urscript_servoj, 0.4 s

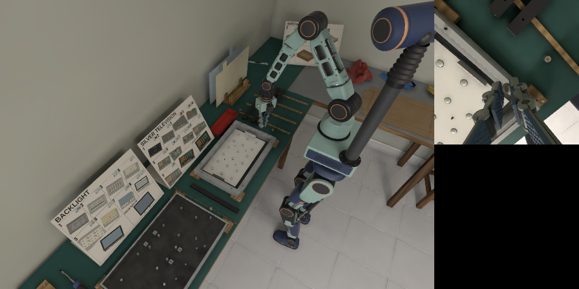R joints 13 36 7 128 -12 19 35, 390 -38 96, -3 1 -100, -51 -86 0, 12. Torso joints 445. Base. Camera 15 1050 1226, 34 -55 -76, -84 -54 0
servoj([0.2200, 0.6304, 0.1234, 2.2267, -0.2033, 0.3258, 0.6098])
rq_move(233)
set_torso([0.445])
set_base([0.000, 0.000, 0.0000])

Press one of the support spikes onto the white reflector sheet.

servoj([-0.0698, 0.6954, 0.0769, 2.0592, -0.0855, 0.4053, 0.8900])
rq_move(255)
